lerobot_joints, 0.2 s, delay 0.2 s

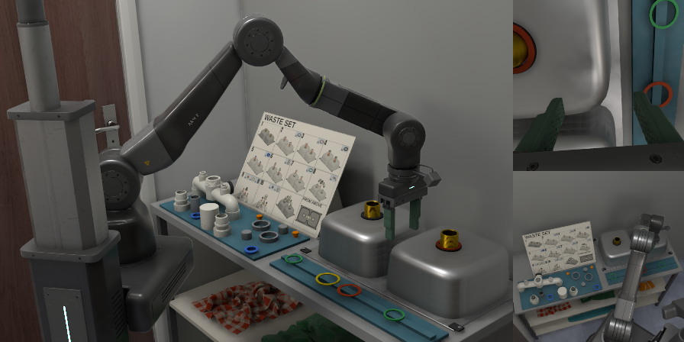R joints 72 56 61 0 63 -122, 196 -619 163, 1 0 -100, -77 64 -1, 69. Torso joints 470. Base. Camera -1185 -648 781, 91 24 -33, 24 -97 -5
{"j1.pos": 71.7, "j2.pos": 55.7, "j3.pos": 60.9, "j4.pos": 0.3, "j5.pos": 62.9, "j6.pos": -121.9, "grip.pos": 62, "t1.pos": 470.3, "forward.pos": 0.0, "left.pos": 0.0, "turn_left.pos": 0.0}

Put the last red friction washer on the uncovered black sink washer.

{"j1.pos": 71.8, "j2.pos": 51.6, "j3.pos": 82.5, "j4.pos": 0.0, "j5.pos": 45.9, "j6.pos": -121.9, "grip.pos": 62, "t1.pos": 470.1, "forward.pos": 0.0, "left.pos": 0.0, "turn_left.pos": 0.0}
